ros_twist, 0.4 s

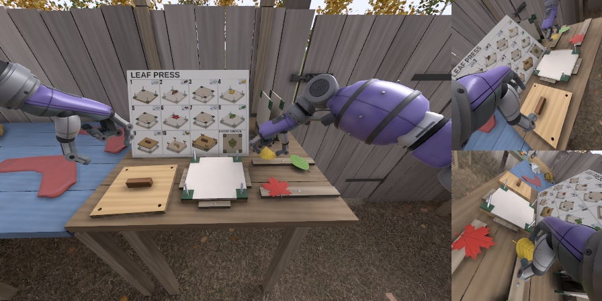R 604 -137 44, 0 0 -100, 15 99 0, 29, tips 16 16 107, 16 78 108, 6 44 66, -10 42 59. L 472 247 152, 0 0 -100, -83 56 0, 42, tips 15 -8 117, 15 -86 119, 6 -44 74, -10 -40 66. Base. Head 0 35. Camera 213 0 336, 82 0 -57, 0 -100 0

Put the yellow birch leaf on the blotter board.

right_twist: {linear: {x: -0.057, y: 0.131, z: 0.077}, angular: {x: 0.00, y: -0.01, z: 0.15}}
right_gripper: {position: 0.014}
right_thumb: {thumb_x: 0.002, thumb_y: 0.002, thumb_z: -0.001}
right_index: {index_x: 0.000, index_y: 0.000, index_z: 0.000}
right_middle: {middle_x: 0.000, middle_y: 0.000, middle_z: 0.000}
right_ring: {ring_x: 0.000, ring_y: 0.000, ring_z: 0.000}
left_twist: {linear: {x: 0.000, y: 0.000, z: 0.000}, angular: {x: 0.00, y: 0.00, z: 0.00}}
left_gripper: {position: 0.042}
left_thumb: {thumb_x: 0.000, thumb_y: 0.000, thumb_z: 0.000}
left_index: {index_x: 0.000, index_y: 0.000, index_z: 0.000}
left_middle: {middle_x: 0.000, middle_y: 0.000, middle_z: 0.000}
left_ring: {ring_x: 0.000, ring_y: 0.000, ring_z: 0.000}
cmd_vel: {linear: {x: 0.000, y: 0.000}, angular: {z: 0.000}}
head: {pan: 0.00, tilt: 0.00}
